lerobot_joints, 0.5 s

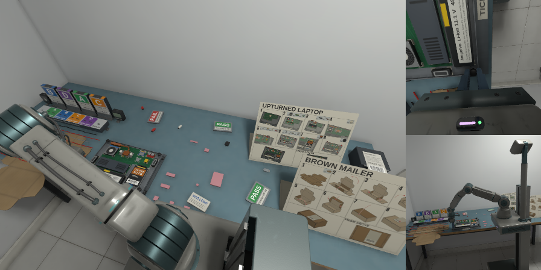R joints 13 60 -12 81 16 40 -29, 618 -210 42, 0 0 -100, 3 100 0, 16. Torso joints 605. Base. Head -74 49. Camera -55 75 814, 18 -64 -75, -96 -27 0
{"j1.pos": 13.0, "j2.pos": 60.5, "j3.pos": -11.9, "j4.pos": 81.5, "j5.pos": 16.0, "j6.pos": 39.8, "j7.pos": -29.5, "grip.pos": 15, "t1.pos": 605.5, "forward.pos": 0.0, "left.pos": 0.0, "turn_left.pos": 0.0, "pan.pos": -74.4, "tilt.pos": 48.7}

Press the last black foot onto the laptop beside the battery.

{"j1.pos": 13.0, "j2.pos": 60.6, "j3.pos": -11.9, "j4.pos": 81.3, "j5.pos": 16.0, "j6.pos": 39.8, "j7.pos": -29.5, "grip.pos": 28, "t1.pos": 605.7, "forward.pos": -0.1, "left.pos": 0.0, "turn_left.pos": 0.0, "pan.pos": -74.4, "tilt.pos": 48.7}
